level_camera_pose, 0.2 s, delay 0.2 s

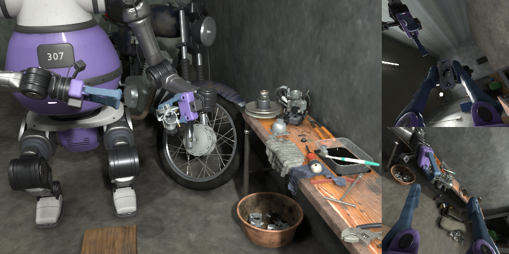R -215 385 1028, 96 27 9, 23 -54 -81, 100. L -84 453 1077, -59 -11 -80, 18 95 -26, 28. Camera 615, -1 42 91, 100 3 0
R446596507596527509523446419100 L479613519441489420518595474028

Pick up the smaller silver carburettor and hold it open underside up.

R452601506600500509508464407100 L470611517436477426505594466000
